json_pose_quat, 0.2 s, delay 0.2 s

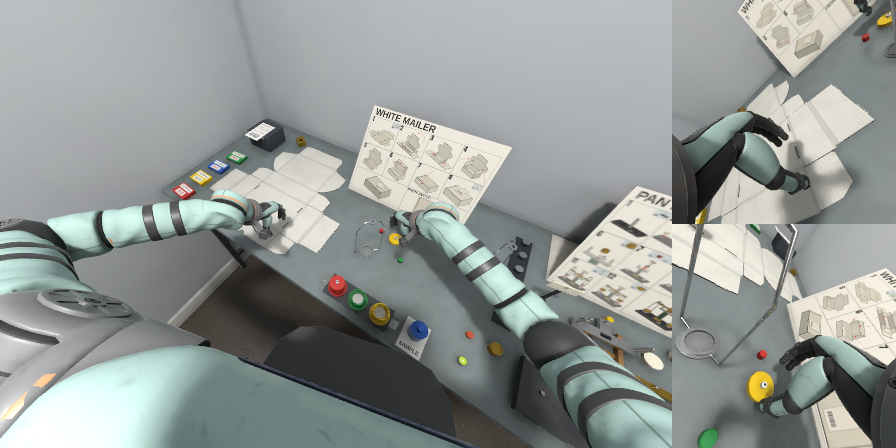R 523 -39 54, 0 0 -100, 82 57 0, 53, tips 13 7 105, 18 72 105, 3 72 105. L 410 317 103, 0 -1 -100, -100 10 0, 53, tips 12 -6 105, 18 -72 105, 3 -72 105. Base. Head 17 52. Camera 93 24 656, 55 18 -82, 29 -96 -2
{"right": {"position": [0.523, -0.039, 0.054], "rotation": [0.001, -0.466, -0.885, -0.002], "gripper": 0.053, "thumb": [0.013, 0.007, 0.105], "index": [0.018, 0.072, 0.105], "middle": [0.003, 0.072, 0.105]}, "left": {"position": [0.410, 0.317, 0.103], "rotation": [0.002, 0.671, -0.741, 0.003], "gripper": 0.053, "thumb": [0.012, -0.006, 0.105], "index": [0.018, -0.072, 0.105], "middle": [0.003, -0.072, 0.105]}, "base": [0.000, 0.000, 0.000], "head": [0.299, 0.901]}

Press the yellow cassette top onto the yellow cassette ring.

{"right": {"position": [0.522, -0.038, 0.024], "middle": [0.004, 0.072, 0.105]}, "left": {"index": [0.018, -0.072, 0.106], "middle": [0.003, -0.073, 0.105]}}
